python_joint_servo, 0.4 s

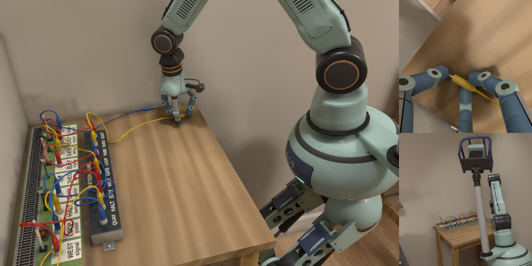R joints 31 23 114 2 38 -46, 331 -232 17, -10 -2 -99, 97 24 -10, 26, tips 0 -35 147, 11 7 148, -13 8 147. Torso joints 193. Base. Camera 557 744 612, -24 -80 -55, -96 29 0
arm.servo_j([0.535, 0.405, 1.994, 0.042, 0.658, -0.805])
arm.gripper.move(0.026)
arm.move_thumb(0.000, -0.035, 0.147)
arm.move_index(0.011, 0.007, 0.148)
arm.move_middle(-0.013, 0.008, 0.147)
torso.move(0.193)
base.move(0.000, 0.000, 0.000)

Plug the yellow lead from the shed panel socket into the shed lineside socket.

arm.servo_j([0.425, 0.543, 1.773, -0.212, 1.006, -0.526])
arm.gripper.move(0.025)
arm.move_index(0.012, 0.007, 0.148)
arm.move_middle(-0.011, 0.008, 0.147)
